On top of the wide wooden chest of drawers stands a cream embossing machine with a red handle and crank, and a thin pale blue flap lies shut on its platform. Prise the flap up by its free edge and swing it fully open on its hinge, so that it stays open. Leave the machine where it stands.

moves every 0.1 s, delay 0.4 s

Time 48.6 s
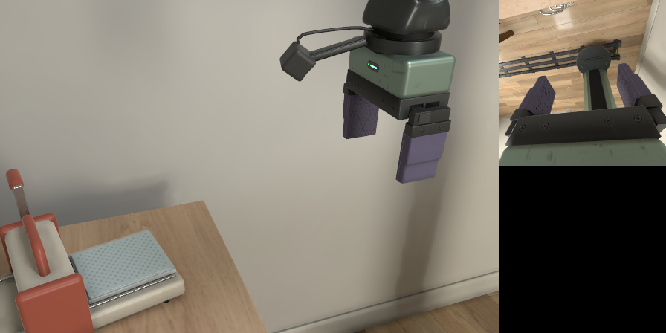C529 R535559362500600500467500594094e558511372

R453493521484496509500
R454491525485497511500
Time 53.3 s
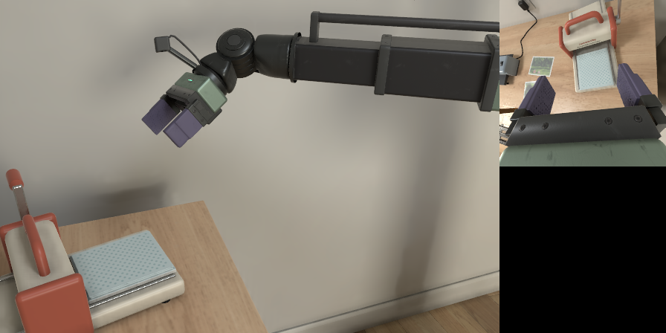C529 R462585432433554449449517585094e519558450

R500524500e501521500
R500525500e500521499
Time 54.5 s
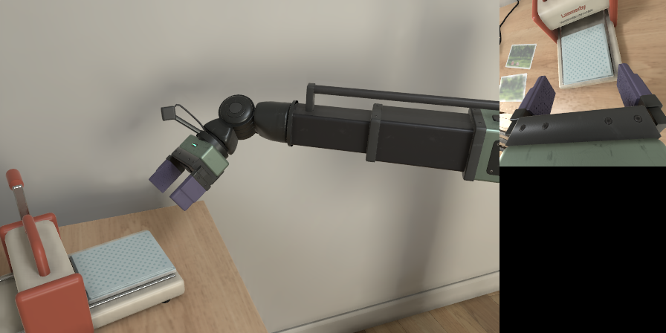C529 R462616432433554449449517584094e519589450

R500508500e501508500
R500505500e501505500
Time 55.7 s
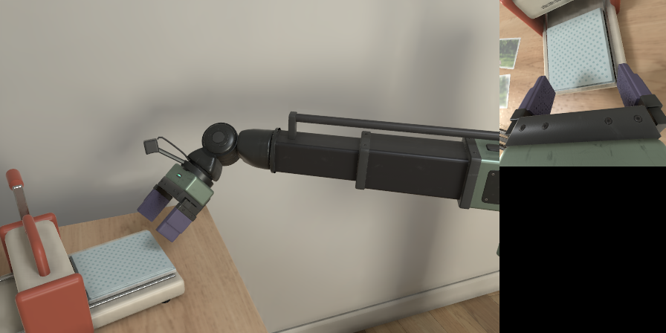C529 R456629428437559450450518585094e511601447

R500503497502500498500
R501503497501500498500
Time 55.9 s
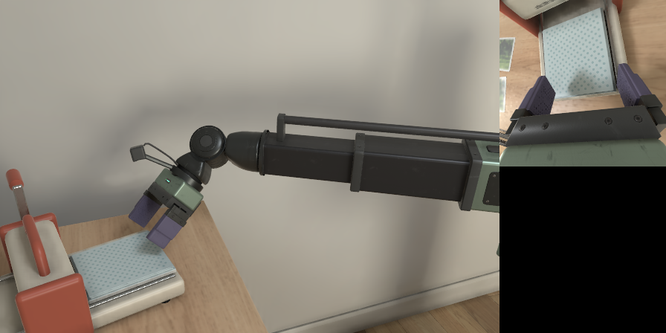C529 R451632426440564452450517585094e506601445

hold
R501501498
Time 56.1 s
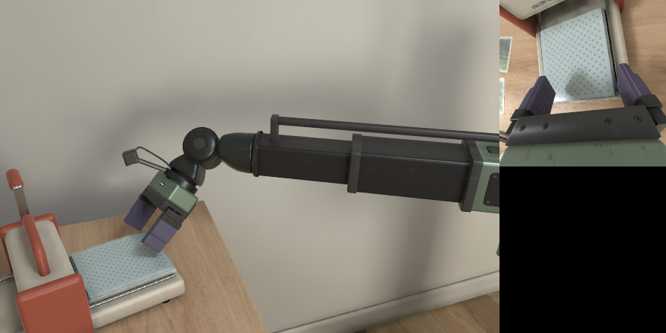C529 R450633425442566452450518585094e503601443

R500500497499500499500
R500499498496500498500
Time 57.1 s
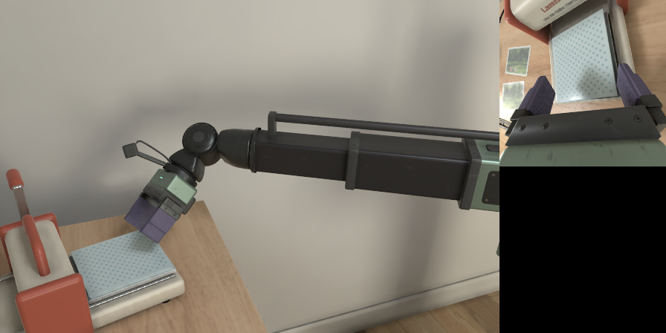C529 R450630425444560443452532581094e502600447

hold
hold
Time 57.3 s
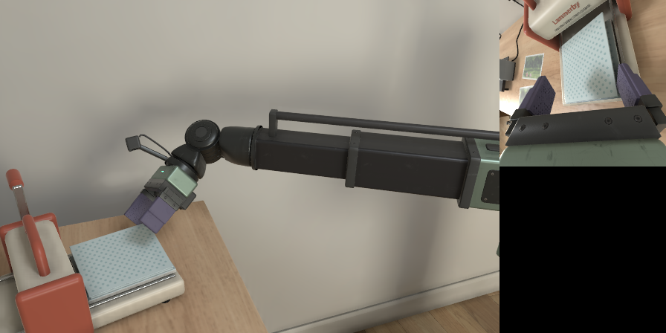C529 R450625425442550436454545577094e503601450

R501493500494502499500
R502487499488504499500
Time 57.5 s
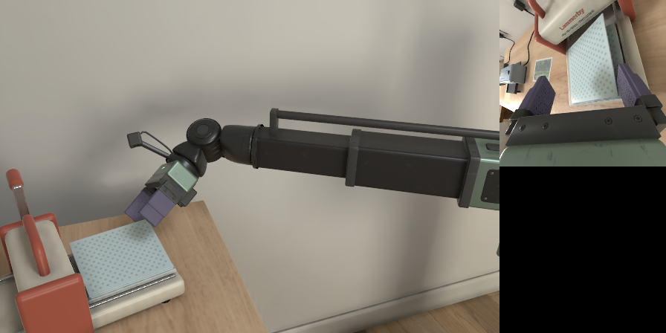C529 R450624425442547434455549575094e503601451

R504487495488504499500
R507490489491503500500
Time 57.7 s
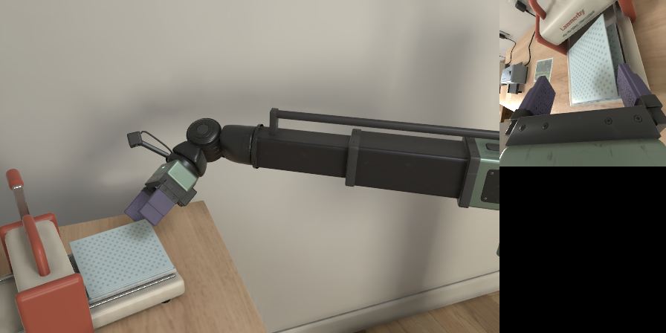C529 R450623425442546434455550574094e503601451

R512492481496503502500
R516494475499503504500
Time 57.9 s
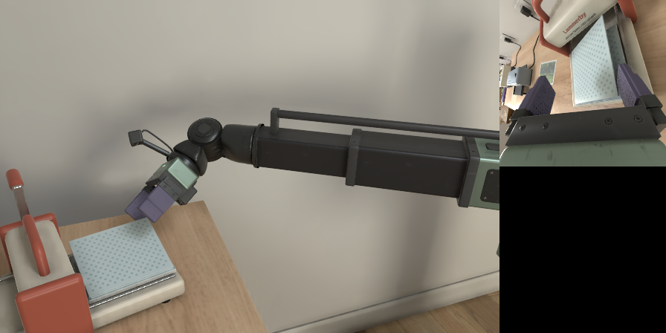C529 R450621425440542432457555572094e503601452

R518497471501502503500
R518499469502501502500
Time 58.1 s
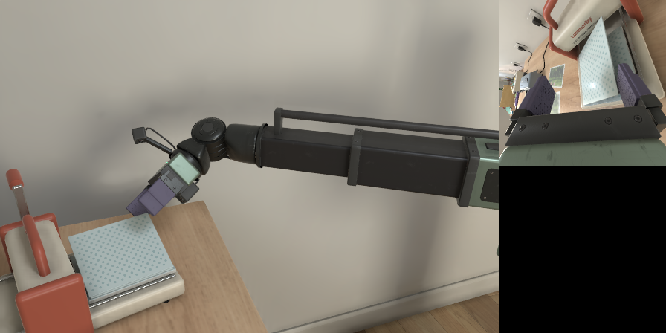C529 R452619424439537430460561568094e505601452

R518500470502500502500
R517500473502500502500
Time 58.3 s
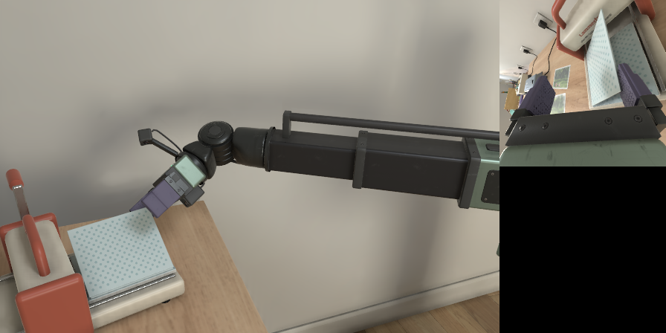C529 R455617419436534431460562568094e509601448

R513500478502500501500
R510500482502500501500
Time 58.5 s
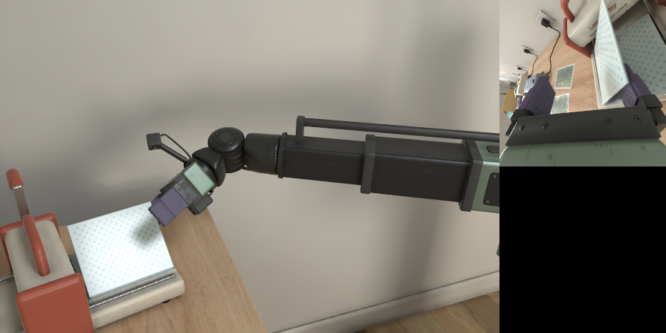C529 R459617412435534432460560569094e514601442

R507500488
R506500492
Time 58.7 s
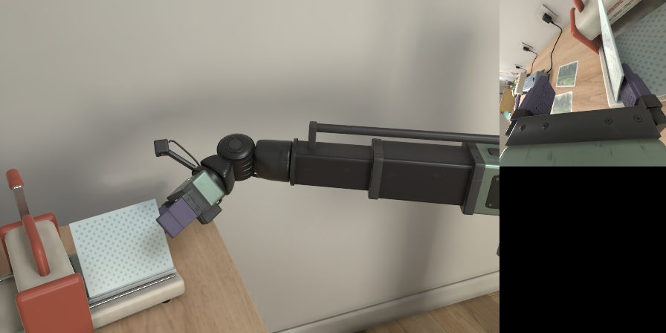C529 R462617407434534433459559570094e518601436

R503500496
R501500499
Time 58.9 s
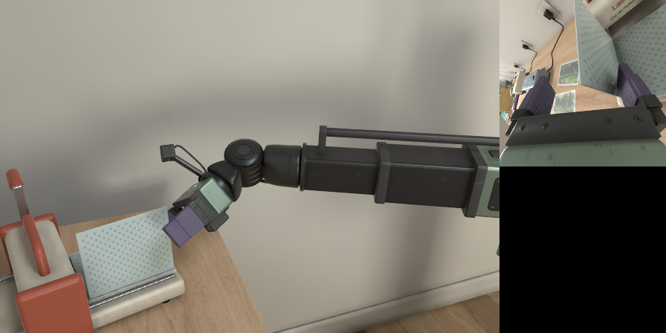C529 R465617401433534433458557571094e522601431

hold
hold
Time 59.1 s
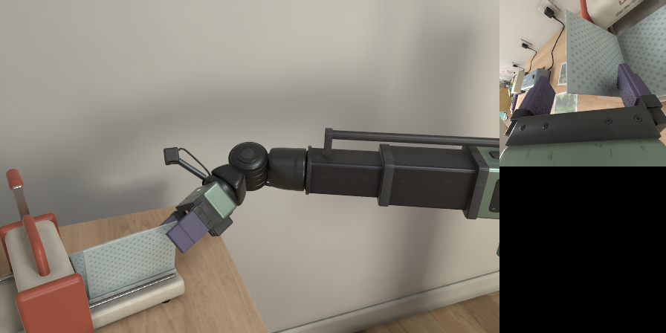C529 R467617399433534434458556571094e524601428

R504500503
R510500506
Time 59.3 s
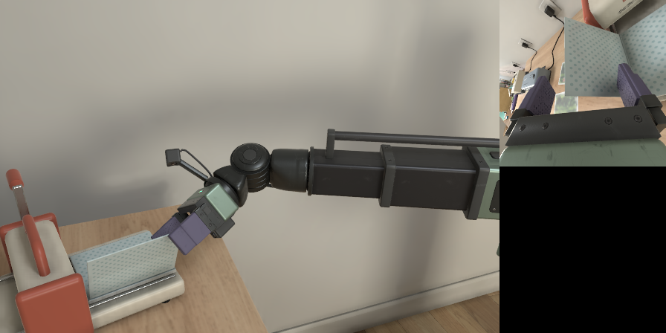C529 R467617398433534434458556571094e525601427

R518501510502499501500
R526503514504499501500
R532506518508499502500
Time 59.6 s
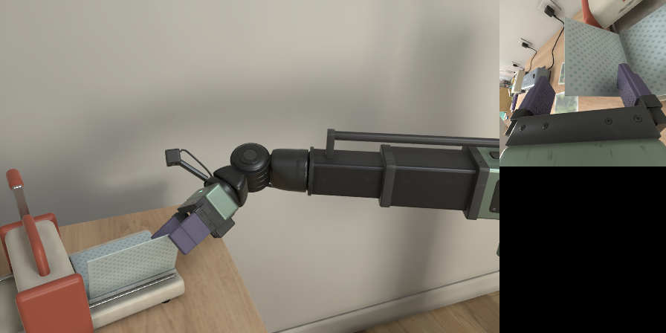C529 R467617398433534434458556571094e525601427

R534509521511498503500
R533511521514498503500
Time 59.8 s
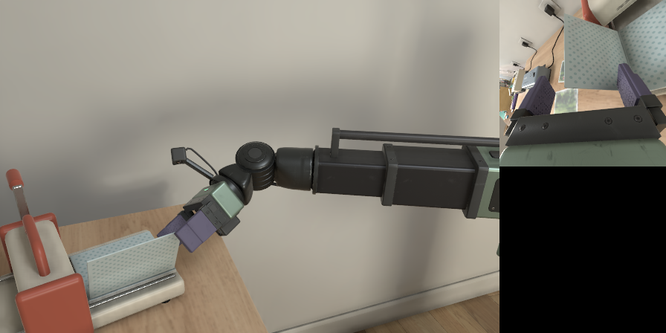C529 R470617399433534434458556571094e527601429

R530512520515498503500
R523510516512498501500
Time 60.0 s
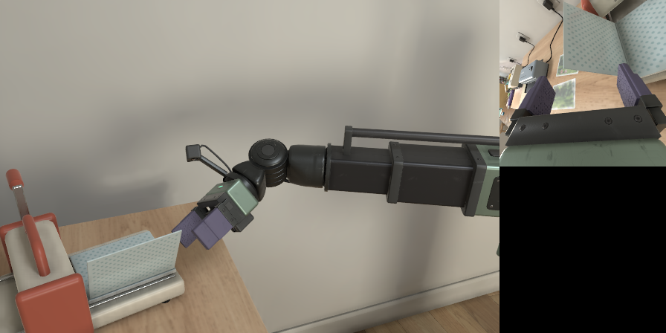C529 R477618404433536435457552573094e532601431

R516508512509499500500
R508504506
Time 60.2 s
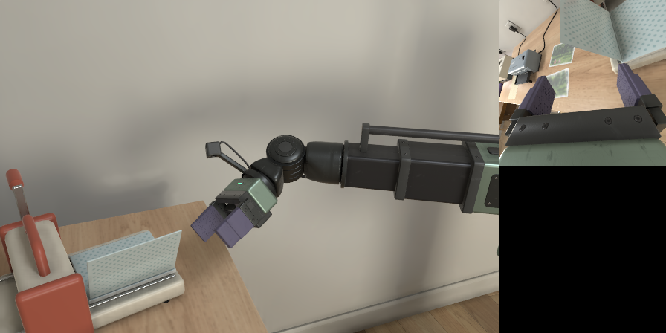C529 R483620407433539436455546576094e540601434

hold
R500501501
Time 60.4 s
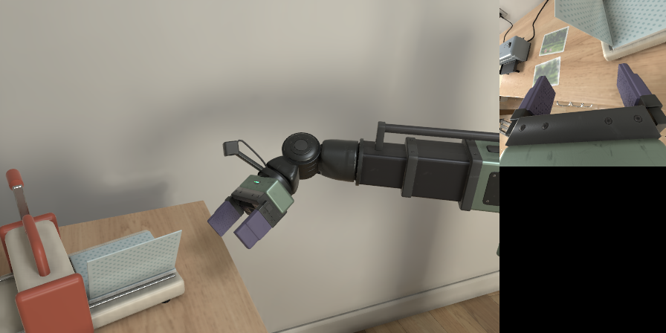C529 R491623413433545441452534581094e547601436

hold
hold
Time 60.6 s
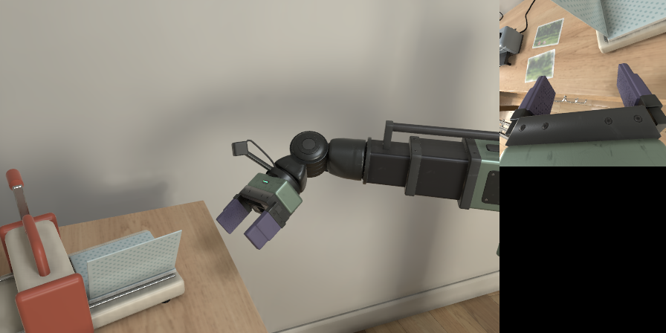C529 R494624415433548443451530582094e550601437

hold
hold
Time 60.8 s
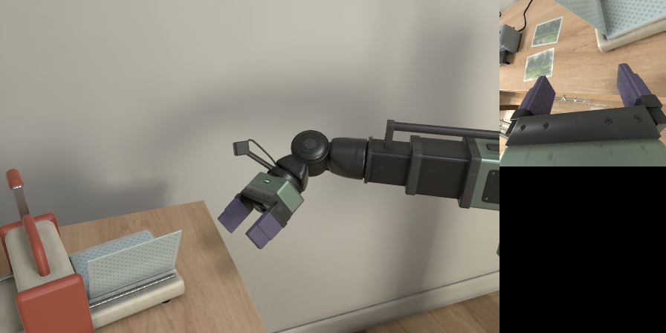C529 R494624415433549443451530582094e551600437

hold
hold
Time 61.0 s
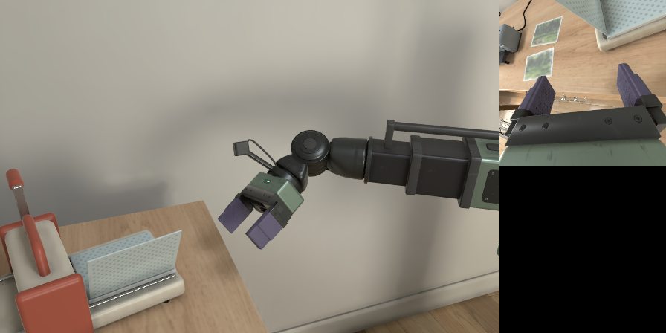C529 R494624415434549443452530582094e551600437

hold
hold
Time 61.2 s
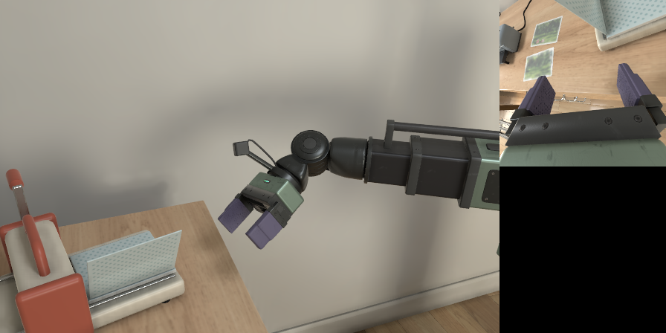C529 R494624415434549443452530582094e551600437

hold
hold
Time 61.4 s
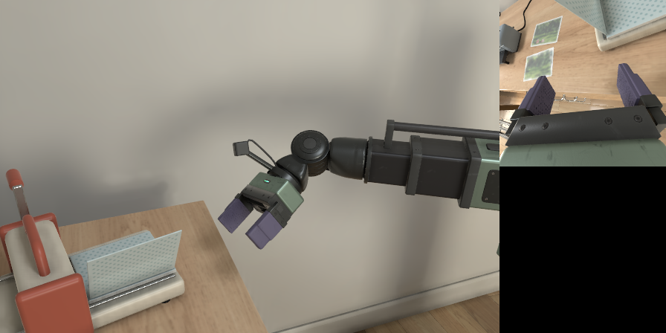C529 R494624415434549443452530582094e551600437

done
